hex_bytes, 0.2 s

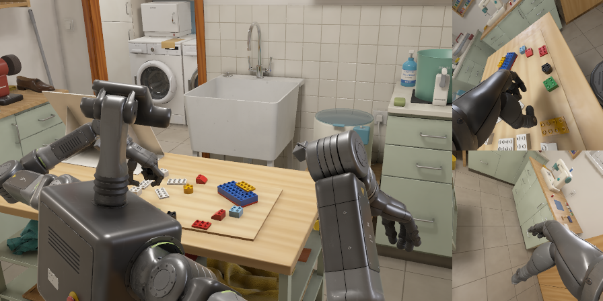R 234 454 687, 0 100 0, 87 0 49, 96, tips 15 -12 123, 21 106 124, 4 106 125, -13 107 122, -28 104 102. L -255 610 1276, 1 100 0, -99 1 11, 20, tips 16 -22 106, 17 -70 107, 6 -44 74, -10 -40 66, -21 -39 59. Base. Camera 687, -1 36 93, 100 3 0

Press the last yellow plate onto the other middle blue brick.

8007FC7FE80080080000080080080080080080080080080080080080080080080089A9E88908097EA926C9080881E8037FE7CB8107F68018178007FA816809801817800800800
